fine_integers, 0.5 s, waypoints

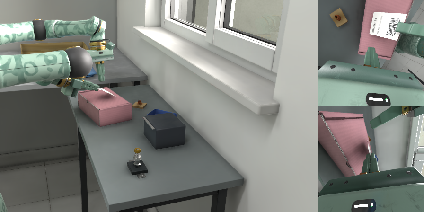R 534 119 879, 89 18 -41, 40 9 91, 0. L 577 205 885, 4 -21 -98, -98 -21 0, 0. Base. Camera 286 -1178 1345, 34 86 -38, 93 -36 4
53363,11919,87866,13747,16919,10929,11,57704,20480,88466,23273,-18866,2501,0,0,0,0

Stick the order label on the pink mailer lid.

52767,11793,85008,13748,16918,10928,0,58167,18394,88001,23271,-18868,2502,0,-3,7,0
